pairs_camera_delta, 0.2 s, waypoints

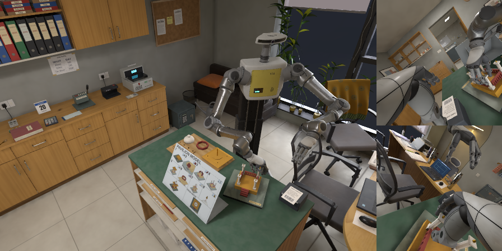R 444 293 1462, 12 83 55, 92 12 -37, 37, tips 15 27 133, 26 80 135, 6 81 135, -11 43 71. L 648 198 1354, -24 93 26, 64 -5 77, 104, tips 9 10 133, 25 -112 135, 6 -113 135, -11 -113 131. Base. Camera 1183, -5 -83 -56

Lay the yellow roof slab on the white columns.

R: position x=-1 y=-10 z=-7 grip=+2 thumb thumb_x=-1 thumb_y=-2 thumb_z=+0 index index_x=+0 index_y=-1 index_z=+1 middle middle_x=+0 middle_y=+1 middle_z=+0 ring ring_x=+0 ring_y=+0 ring_z=+0 | L: position x=+0 y=+0 z=+0 thumb thumb_x=+0 thumb_y=+0 thumb_z=+0 index index_x=+0 index_y=+0 index_z=+0 middle middle_x=+0 middle_y=+0 middle_z=+0 | base forward=+0 left=+0 turn_left=+0.0
